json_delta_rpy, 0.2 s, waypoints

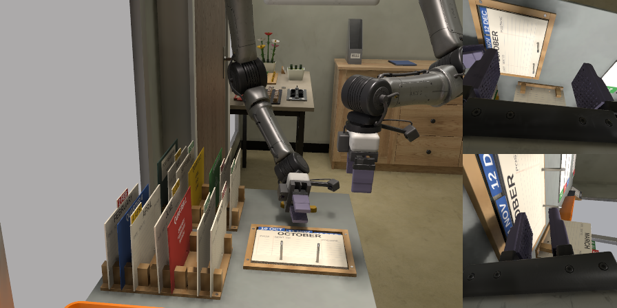R 326 -38 58, 94 12 -31, 30 12 95, 24. L 472 69 216, 0 0 -100, 100 -3 0, 94. Camera 1449 -102 593, -94 -9 -32, -10 100 0

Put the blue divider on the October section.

{"right": {"position": {"x": 27.0, "y": -4.7, "z": 12.8}, "rotation": {"roll": -4.1, "pitch": 3.4, "yaw": 7.9}, "grip": 0.14}, "left": {"position": {"x": 0.1, "y": 0.0, "z": 0.1}}}
